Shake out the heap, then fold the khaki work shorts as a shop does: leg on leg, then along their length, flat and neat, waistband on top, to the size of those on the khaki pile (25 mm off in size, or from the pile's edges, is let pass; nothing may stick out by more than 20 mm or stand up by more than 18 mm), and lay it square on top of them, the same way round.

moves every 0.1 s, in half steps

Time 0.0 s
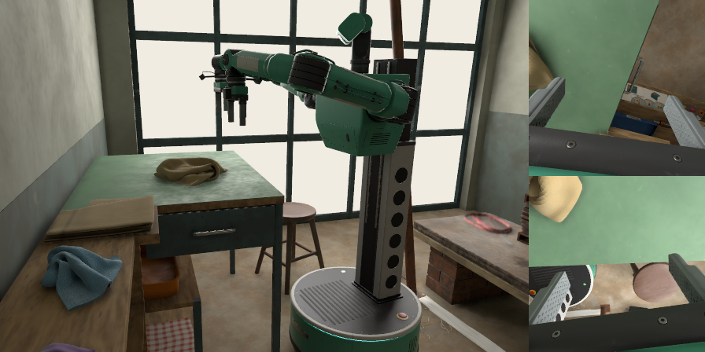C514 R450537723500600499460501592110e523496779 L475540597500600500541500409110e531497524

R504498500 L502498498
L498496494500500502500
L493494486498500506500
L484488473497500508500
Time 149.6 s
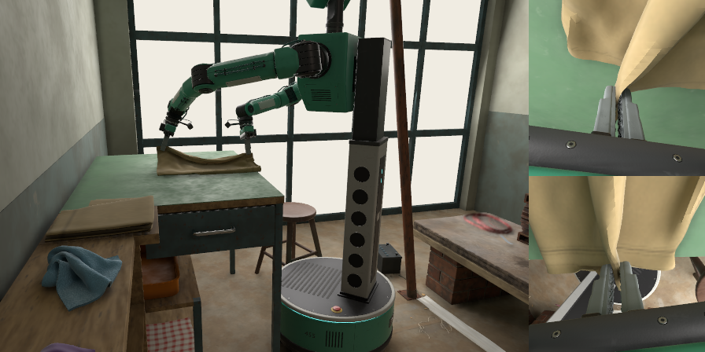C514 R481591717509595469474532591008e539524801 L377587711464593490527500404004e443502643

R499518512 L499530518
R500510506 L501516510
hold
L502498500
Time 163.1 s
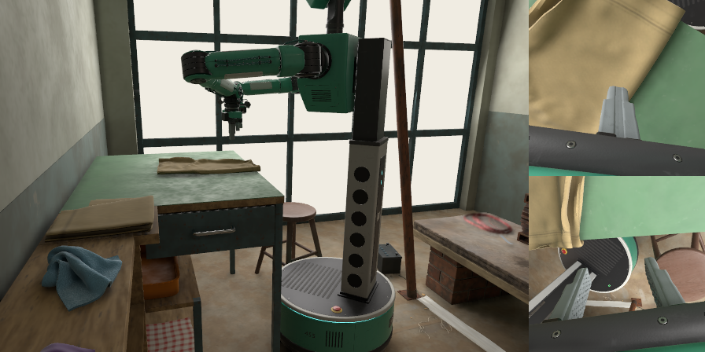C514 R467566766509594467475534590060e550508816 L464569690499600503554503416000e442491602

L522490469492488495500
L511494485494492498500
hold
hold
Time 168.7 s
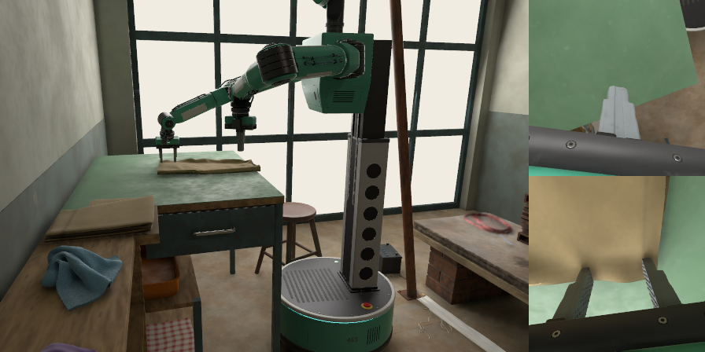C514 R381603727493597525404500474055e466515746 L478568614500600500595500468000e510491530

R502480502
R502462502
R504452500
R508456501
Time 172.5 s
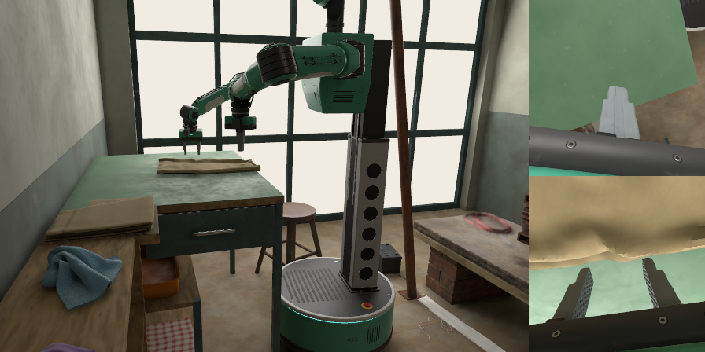C514 R410593732498597526400500490055e475507778 L478568614500600500595500468000e510491530

hold
hold
hold
R488498497500496502475
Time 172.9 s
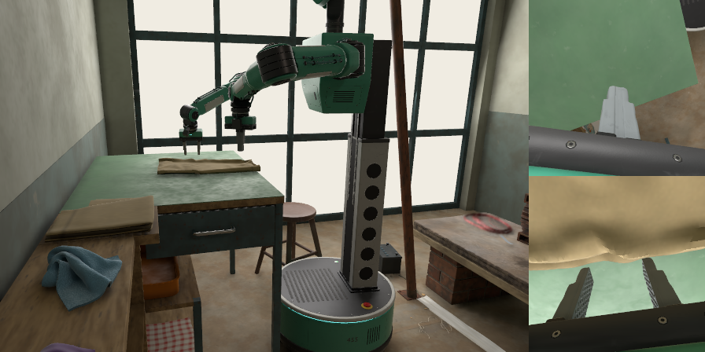C514 R410594731498597526401500490052e475507778 L478568614500600500595500468000e510491530

R472496492500492502500e484496473
R451494487500490500500
R431492483500492500500
R417494481500492502500
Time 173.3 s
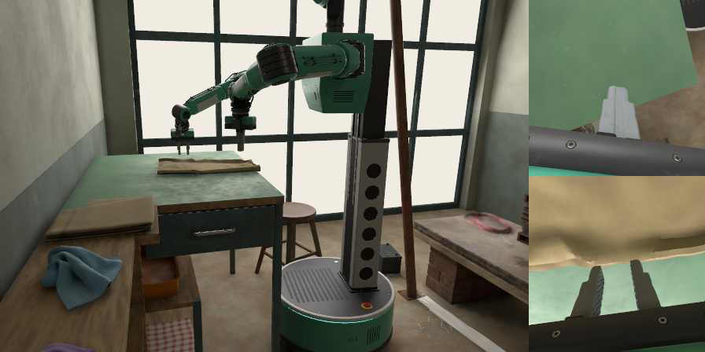C514 R398593728496597525401500484030e471507770 L478568614500600500595500468000e510491530

R413492480500490502500
R413492482502490502500
R421490487502490502500
R438492492502490502500
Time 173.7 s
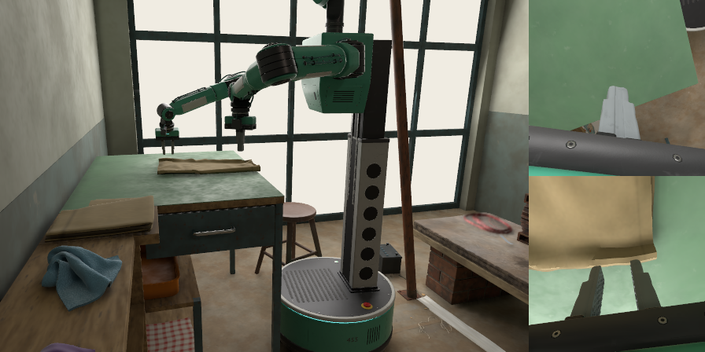C514 R380592725494597525403500477030e465510751 L478568614500600500595500468000e509491530

R458496499500490502500
R479508509
R493520516
R497534518
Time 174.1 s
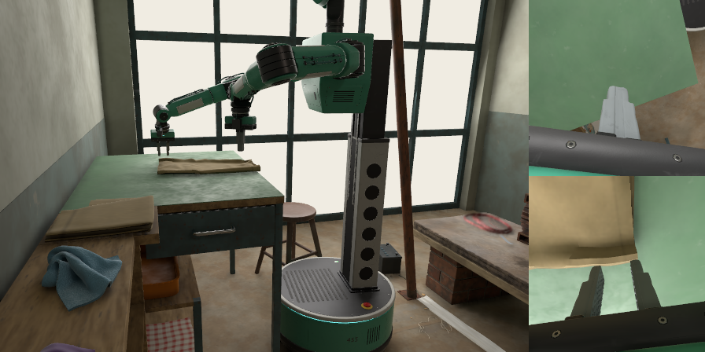C514 R375596727493597524404500473030e464512741 L478568614500600500595500468000e510491530

R497542516
R499538512
R503528508502500502500
R506510506
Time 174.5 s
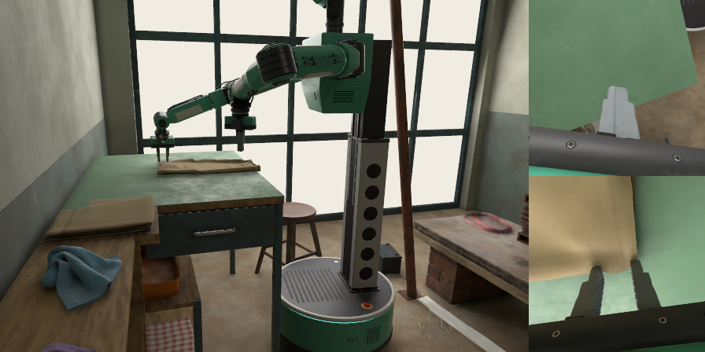C514 R374604729493597525404500474030e465517731 L478568614500600500595500468000e510491530

R508498505
R508478503
R508460501
R508448503
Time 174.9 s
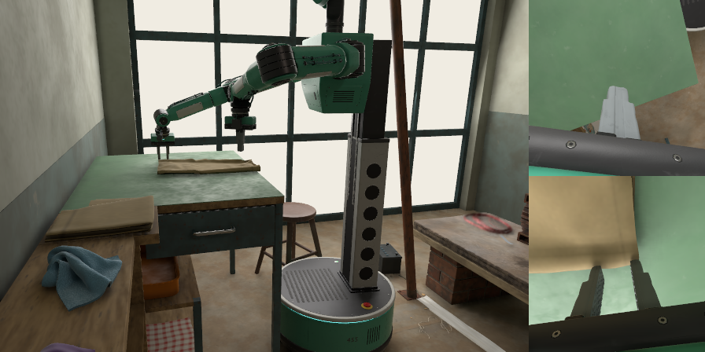C514 R374598729492597525404499473030e465515737 L478568614500600500595500468000e510491530

R512450501498500500500e493468540
R540470501492504497500e503472570
R570490501488508495500
R592502502484512495500
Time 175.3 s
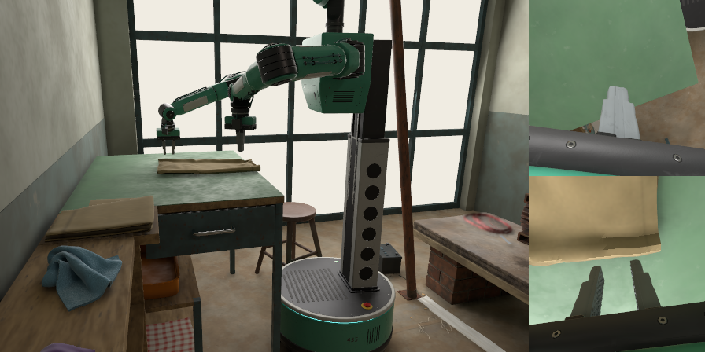C514 R384593729495598520403499477030e466509755 L478568614500600500595500468000e510491530

R596504500482512495500
R568510504488508497500
R530520506494504498500
R504530506
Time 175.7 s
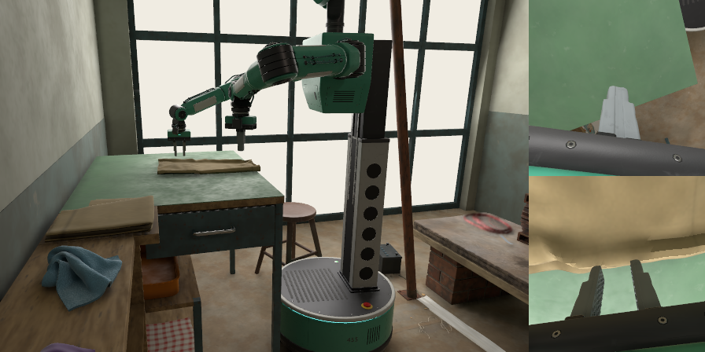C514 R395596730497599513402499482030e472510770 L478568614500600500595500468000e510491530

R497538508
R499536510
R499526510
R502514506
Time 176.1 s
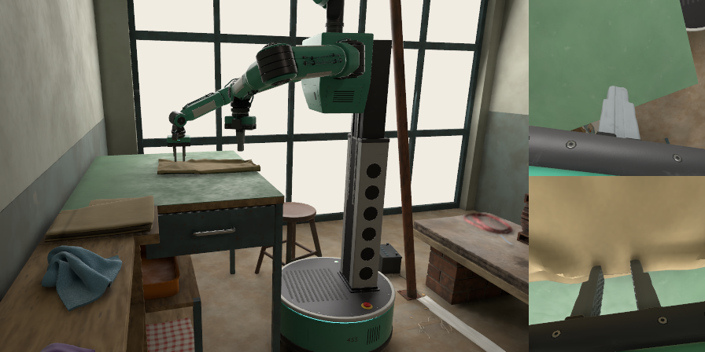C514 R394603732497599513402500482030e472514767 L478568614500600500595500468000e510491530

hold
R502486500e494490496
R502470500
R502458500
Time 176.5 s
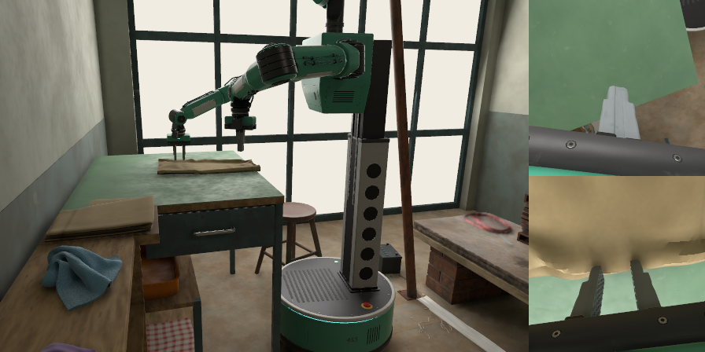C514 R394600732497599513402500482030e472512768 L478568614500600500595500468000e510491530

R506454500
R530464494500514500500
R565480484500530500500
R586492480500538500500
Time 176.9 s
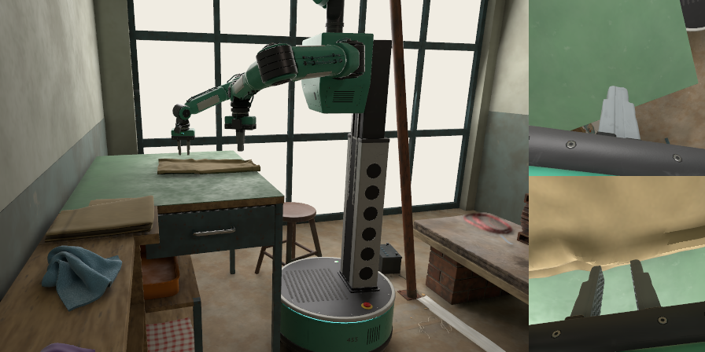C514 R402594730499599514400499496030e474509774 L478568614500600500595500468000e510491530

R590496480500538500500e522498538
R565506490500528500500e515502523
R532518502e506506506
R507532513
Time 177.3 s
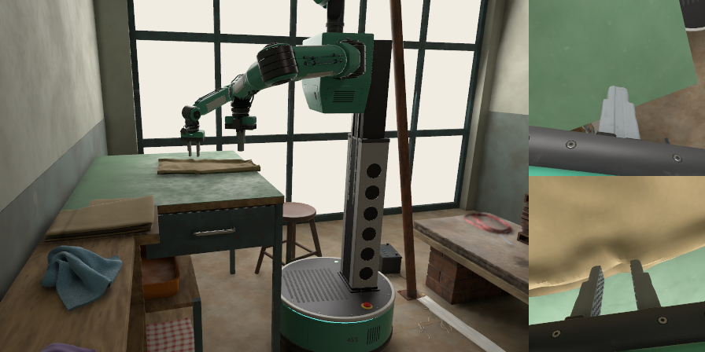C514 R413596729501599514401499512030e477509781 L478568614500600500595500468000e510491530

R499538516
R499536514
R501526510
R502514506
